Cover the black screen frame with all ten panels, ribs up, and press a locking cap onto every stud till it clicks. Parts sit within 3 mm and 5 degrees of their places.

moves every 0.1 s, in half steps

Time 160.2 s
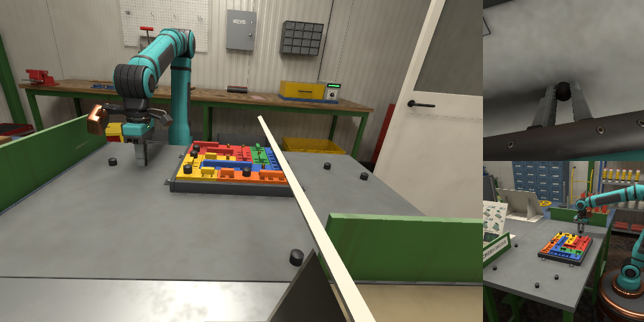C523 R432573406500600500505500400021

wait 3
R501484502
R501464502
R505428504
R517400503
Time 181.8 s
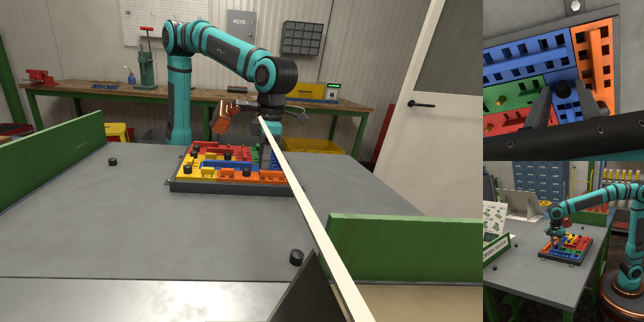C523 R521562395499600500505500400037

R503450463499502498500
R508444425499504496500
R514456382500508493500
R517472351496514488500
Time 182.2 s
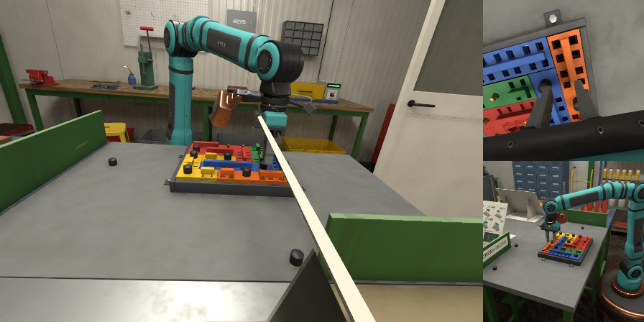C523 R522555384501600500502500400033

R519486334494518485500
R519492327493520483500
R521496326493520483500
R521498323490520483500
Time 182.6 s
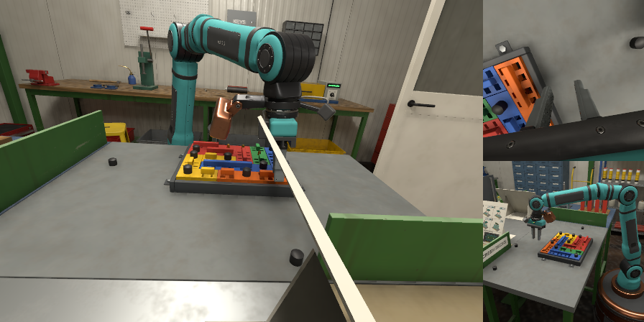C523 R526553358509600497492498400033

R521500323490520483500
R522504325490520483500
R519522337490518485500
R517542358492516489500
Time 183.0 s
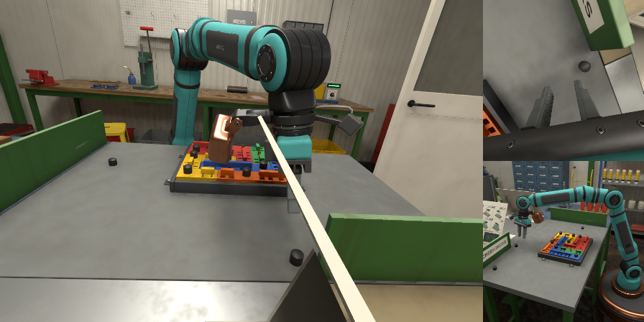C523 R529555332516598491482494402033

R511554401
R505554445
R502538479
hold
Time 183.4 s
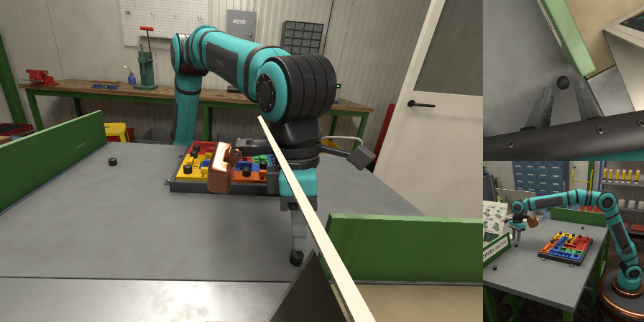C523 R530563323518598489479493403033

R500506500
hold
hold
hold
R500512503
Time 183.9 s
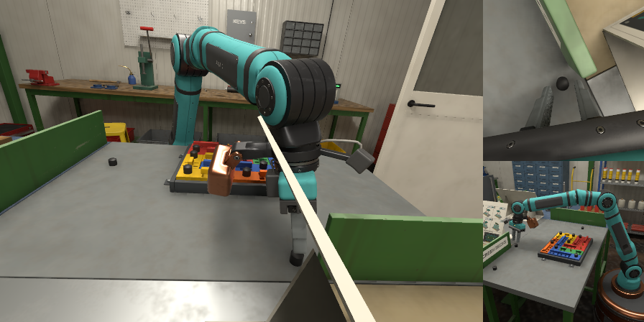C523 R530564322518598489479493403033

R501526502
R501540502
R500546500
R498538501
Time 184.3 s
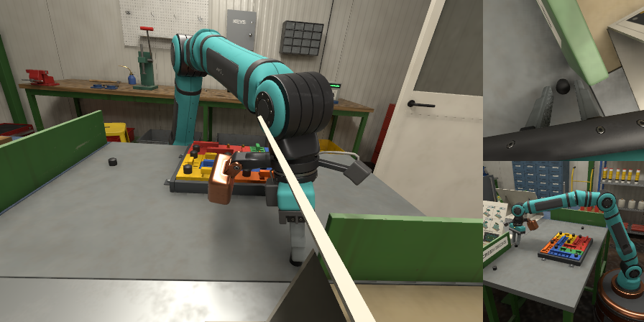C523 R530569322518598489479493403033

R498528501
R500516503
hold
hold
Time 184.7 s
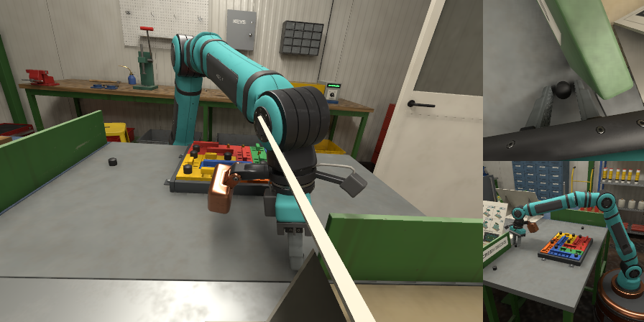C523 R530572322518598489479493403033

R498498501499500498467
hold
hold
R498498501500500500500
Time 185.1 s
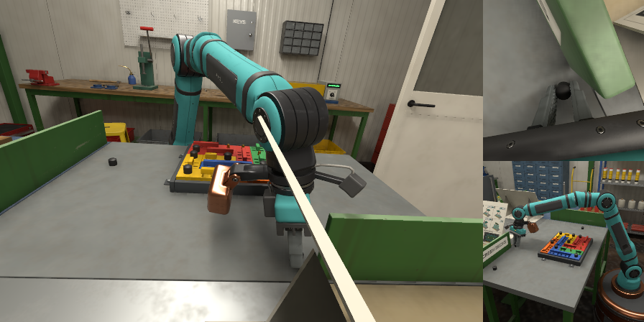C523 R530573322519598489479493403021

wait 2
R500480503
R500460503
R498422511
R497392527
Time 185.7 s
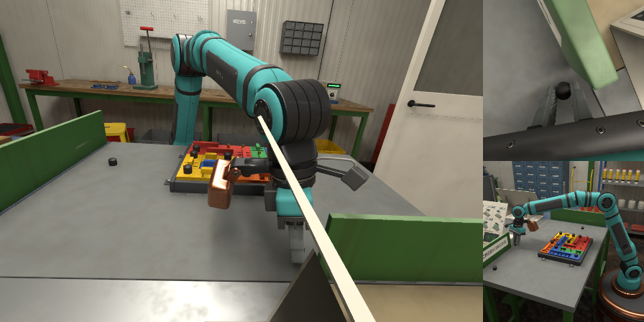C523 R530568323519598489479493403021

R493390569502500499500
R488408611
R483442649504500499500
R480468669504500499500
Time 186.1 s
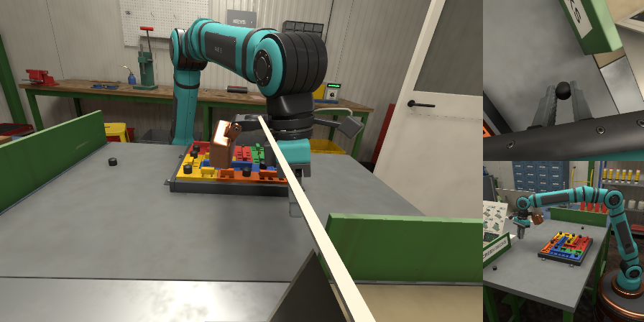C523 R529554335519598489478493403021

R480486679506500498500
R479496682
R479498682506500498500
R479498682
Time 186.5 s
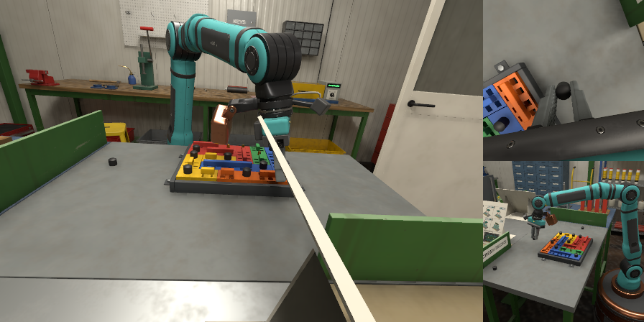C523 R526553362520598491478495403021

R479498682506500501500
R479498682506498501500
R478498683506498501500
R479500682
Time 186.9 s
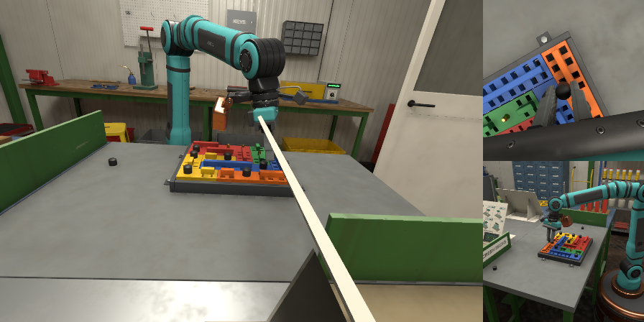C523 R524553389520598493478497402021

R480506676504500499500
R481512663504500499500
R484522629
R488526590
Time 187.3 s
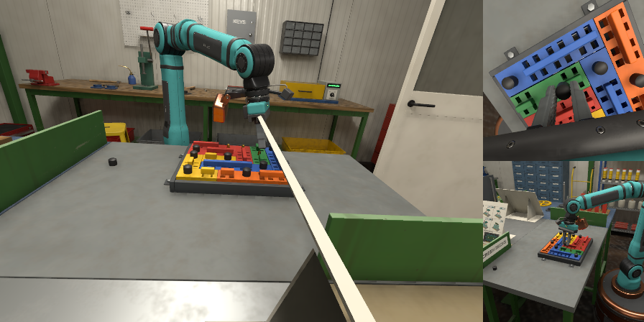C523 R521554414520598494478499402021

R493522549
hold
hold
hold
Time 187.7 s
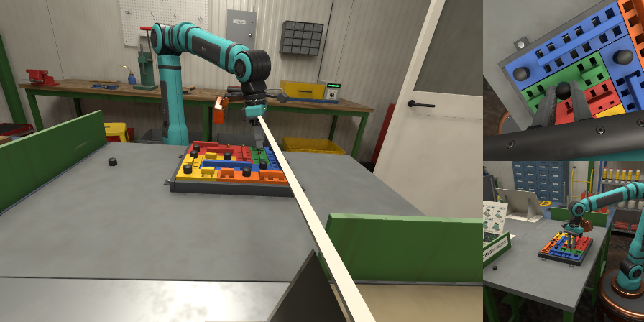C523 R520557419520598495478500402021

hold
hold
R498506501
R500514503
R500522503
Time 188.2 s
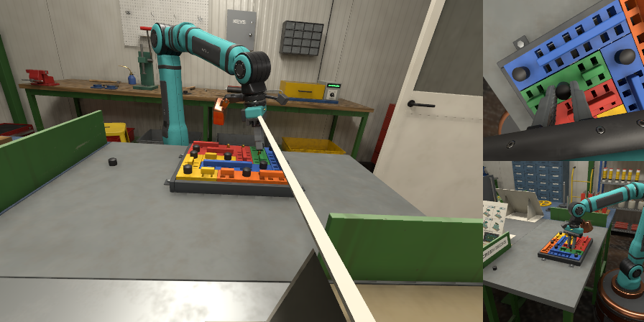C523 R520559420520598495478500402021

R500526503
R498526501
R498524501
R498524501
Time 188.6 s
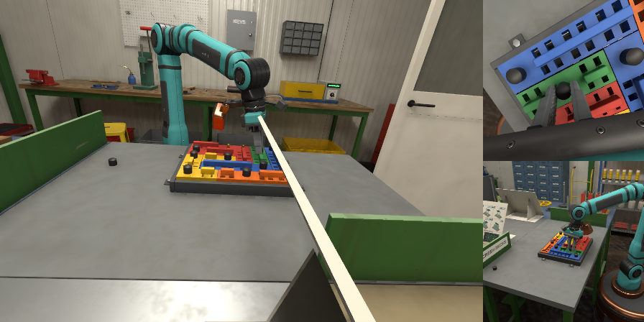C523 R520562420520598495478500402021

R498522501
R498518501
R500516503501500502500
R500504503
